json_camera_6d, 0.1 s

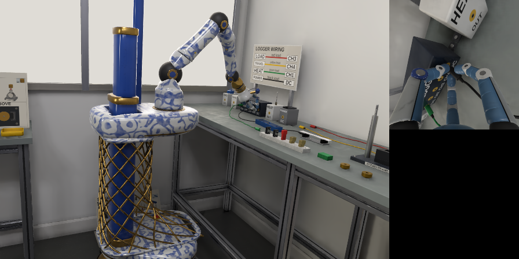R 350 -120 1876, 57 69 44, -73 68 -12, 13, tips 0 -19 147, 11 3 144, -13 1 144. Base. Camera 1190, 7 -97 -23
{"arm": {"position": [0.350, -0.120, 1.876], "rotation": [0.380, 0.246, -0.892, -0.726, 0.677, -0.123], "gripper": 0.013, "thumb": [0.000, -0.019, 0.147], "index": [0.011, 0.003, 0.144], "middle": [-0.013, 0.001, 0.144]}, "base": [0.000, 0.000, 0.000]}

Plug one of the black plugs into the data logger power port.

{"arm": {"position": [0.353, -0.120, 1.876], "rotation": [0.380, 0.247, -0.892, -0.704, 0.702, -0.106], "gripper": 0.000, "thumb": [0.000, -0.019, 0.147], "index": [-0.002, -0.001, 0.137], "middle": [0.003, 0.001, 0.137]}, "base": [0.000, 0.000, 0.000]}
